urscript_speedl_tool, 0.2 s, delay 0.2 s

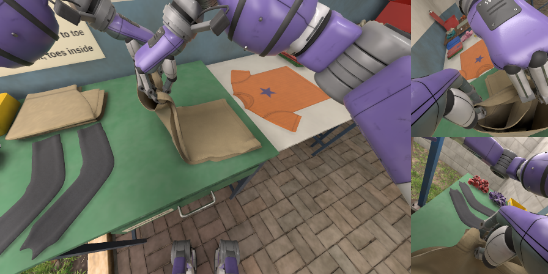R -106 222 280, -6 100 -1, -93 -6 -36, 0, tips 14 45 121, 27 56 124, 4 60 126, -12 55 123. L -153 222 380, 0 100 -1, -88 0 -47, 0, tips 19 -49 121, 20 -61 126, 4 -53 124, -13 -50 122. Base. Head 0 55. Camera 1235, 0 82 57, 100 0 0

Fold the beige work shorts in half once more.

speedl(in_tool([-0.006, -0.157, -0.015, -0.06, -0.01, -0.01]), a=5) # right
rq_move(254) # right
set_thumb([0.000, 0.000, 0.000]) # right
set_index([0.000, 0.000, 0.000]) # right
set_middle([0.000, 0.000, 0.000]) # right
set_ring([0.000, 0.000, 0.000]) # right
speedl(in_tool([0.026, -0.159, 0.001, -0.01, 0.02, -0.13]), a=5) # left
rq_move(255) # left
set_thumb([0.000, 0.000, 0.000]) # left
set_index([0.000, 0.000, 0.000]) # left
set_middle([0.000, 0.000, 0.000]) # left
set_ring([0.000, 0.000, 0.000]) # left
set_base([0.000, 0.000, 0.00])
set_head([0.00, 0.00])
